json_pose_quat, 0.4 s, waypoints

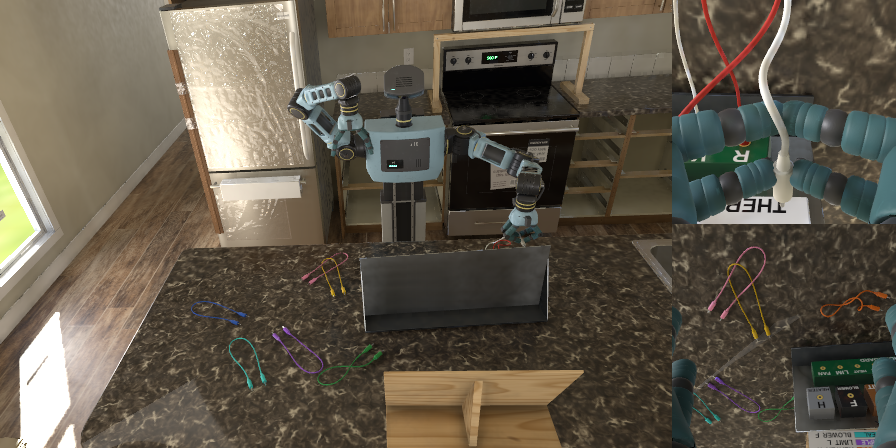R 362 -195 451, 0 0 -100, 0 100 0, 112, tips 19 -66 131, 19 66 131, -19 66 131, -19 -66 131. L 560 356 174, 0 0 -100, -7 100 0, 0, tips 19 4 106, 19 -5 106, -19 -11 107, -19 10 107. Base. Camera 1915 -90 1146, -84 -10 -54, -7 99 -8
{"right": {"position": [0.362, -0.195, 0.451], "rotation": [0.000, -0.001, -1.000, 0.000], "gripper": 0.112, "thumb": [0.019, -0.066, 0.131], "index": [0.019, 0.066, 0.131], "middle": [-0.019, 0.066, 0.131], "ring": [-0.019, -0.066, 0.131]}, "left": {"position": [0.560, 0.356, 0.174], "rotation": [0.001, 0.037, -0.999, 0.002], "gripper": 0.000, "thumb": [0.019, 0.004, 0.106], "index": [0.019, -0.005, 0.106], "middle": [-0.019, -0.011, 0.107], "ring": [-0.019, 0.010, 0.107]}, "base": [0.000, 0.000, 0.000]}

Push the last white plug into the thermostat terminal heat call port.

{"left": {"position": [0.583, 0.358, 0.174], "rotation": [0.001, 0.046, -0.999, 0.001], "thumb": [0.019, -0.007, 0.096], "index": [0.019, 0.011, 0.091], "middle": [-0.019, 0.007, 0.091], "ring": [-0.019, -0.008, 0.091]}}
